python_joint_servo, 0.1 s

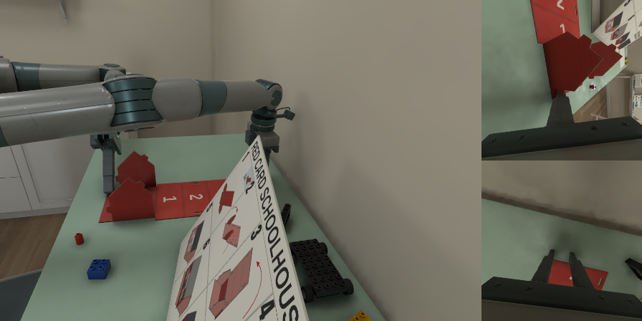R joints 99 17 -115 36 -67 84 -157, 822 -279 862, 0 0 -100, -13 -99 0, 38. L joints 85 18 -91 119 -96 45 -90, 414 -180 867, -15 -70 -70, -15 -68 72, 0. Torso joints 576. Camera 425 -926 1317, 41 79 -46, 90 -43 5
right.servo_j([1.733, 0.305, -2.010, 0.633, -1.168, 1.464, -2.737])
right.gripper.move(0.038)
left.servo_j([1.477, 0.306, -1.587, 2.085, -1.672, 0.777, -1.577])
left.gripper.move(0.000)
torso.move(0.576)

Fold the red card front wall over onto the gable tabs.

right.servo_j([1.740, 0.386, -1.964, 0.728, -1.126, 1.430, -2.727])
left.servo_j([1.478, 0.302, -1.593, 2.082, -1.672, 0.784, -1.574])
